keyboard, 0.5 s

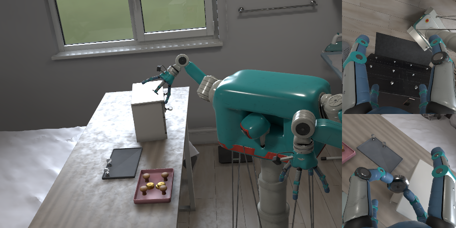R -165 770 1998, -72 64 -26, -3 34 94, 30, tips 0 -23 110, 76 0 122, 0 21 110, -75 0 122. L 340 792 1120, 2 100 -1, -82 2 58, 126, tips 0 73 123, 73 0 123, 0 -73 123, -73 0 123. Base. Camera 1065, -4 41 91, 99 11 0

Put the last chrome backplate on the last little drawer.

R> d81 f49 w58 k32 e19 j13 x15
